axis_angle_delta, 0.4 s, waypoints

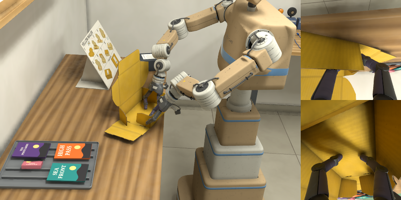R 450 -30 20, 24 20 -95, -62 78 1, 45, tips 0 -30 147, 0 31 147. L 464 99 43, 61 -10 -79, 16 99 0, 1, tips 0 27 146, 0 9 134. Base. Camera 597 1700 1048, -7 -87 -49, -100 7 3

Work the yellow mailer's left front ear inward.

right position: 0.0 -0.4 -1.2; rotation: -0.77 0.08 -0.63 1.1; gripper: 3.0; thumb: 0.0 -0.2 0.0; index: 0.0 -0.8 0.0
left position: -0.3 -0.3 -0.8; rotation: 0.21 0.92 -0.34 4.8; gripper: 0.7; thumb: 0.0 0.2 0.0; index: 0.0 -0.4 0.1
base: 0.0 0.0 0.0
